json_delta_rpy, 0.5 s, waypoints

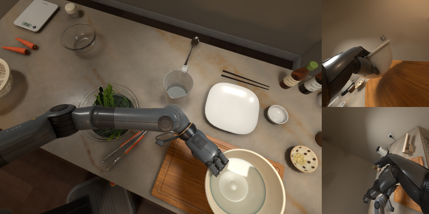R 523 -78 482, 51 86 -2, 83 -49 -26, 96, tips 17 -13 122, 29 106 124, 6 107 125, -18 107 121. L 696 13 125, 25 -61 -76, -29 70 -66, 1, tips 16 -43 125, 25 -66 122, 6 -56 125, -14 -62 120. Camera 547 74 714, 12 33 -94, 92 -38 -2

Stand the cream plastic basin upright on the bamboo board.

{"right": {"position": {"x": -1.6, "y": -0.1, "z": 0.6}, "rotation": {"roll": 0.0, "pitch": -0.1, "yaw": 0.0}}, "left": {"position": {"x": 2.2, "y": -5.6, "z": -44.0}, "rotation": {"roll": -1.4, "pitch": -0.8, "yaw": -0.7}, "grip": 0.00, "thumb": {"thumb_x": 5.1, "thumb_y": -34.8, "thumb_z": -16.9}, "index": {"index_x": 0.1, "index_y": 4.8, "index_z": -0.3}, "middle": {"middle_x": 0.0, "middle_y": 10.3, "middle_z": -5.3}, "ring": {"ring_x": -0.2, "ring_y": 0.8, "ring_z": -0.2}}}
